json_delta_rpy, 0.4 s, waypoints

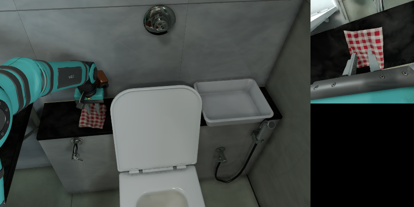R 701 -447 633, 5 -2 -100, 43 90 0, 29. Camera -58 -315 1464, 59 -34 -73, -48 -87 2

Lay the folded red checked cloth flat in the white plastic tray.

{"arm": {"position": {"x": -7.4, "y": -39.2, "z": -34.5}, "rotation": {"roll": 0.0, "pitch": 0.1, "yaw": -0.5}, "grip": 0.27}}
